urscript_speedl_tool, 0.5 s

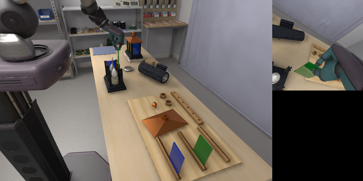R -98 273 815, 3 100 0, 100 -3 9, 0, tips 15 39 124, 16 54 126, 7 45 64, -10 42 58, -22 42 52. Base. Camera 578, 0 56 83, 100 -1 0

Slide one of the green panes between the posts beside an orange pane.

speedl(in_tool([0.112, -0.108, 0.053, -0.01, 0.01, -0.25]), a=5)
rq_move(255)
set_thumb([0.000, 0.000, 0.000])
set_index([0.000, 0.000, 0.000])
set_middle([0.000, 0.000, 0.000])
set_ring([0.000, 0.000, 0.000])
set_little([0.000, 0.000, 0.000])
set_base([0.000, 0.000, 0.000])
